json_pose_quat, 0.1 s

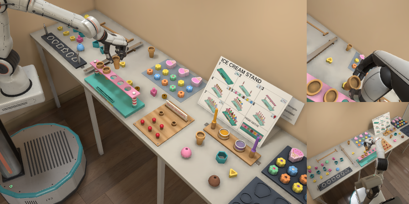R 617 -154 214, 2 -1 -100, 97 26 2, 37, tips 21 33 177, 34 93 178, 9 90 178, -14 60 80, -31 59 72. Base. Camera 219 -1466 1204, 31 64 -70, 90 -43 0
{"arm": {"position": [0.617, -0.154, 0.214], "rotation": [0.011, 0.609, 0.793, 0.005], "gripper": 0.037, "thumb": [0.021, 0.033, 0.177], "index": [0.034, 0.093, 0.178], "middle": [0.009, 0.090, 0.178], "ring": [-0.014, 0.060, 0.080], "little": [-0.031, 0.059, 0.072]}, "base": [0.000, 0.000, 0.000]}

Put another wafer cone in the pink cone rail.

{"arm": {"position": [0.585, -0.186, 0.213], "rotation": [0.007, 0.609, 0.793, -0.002], "gripper": 0.022, "thumb": [0.022, 0.046, 0.174], "index": [0.033, 0.085, 0.177], "middle": [0.009, 0.085, 0.176], "ring": [-0.014, 0.060, 0.079], "little": [-0.030, 0.059, 0.072]}}
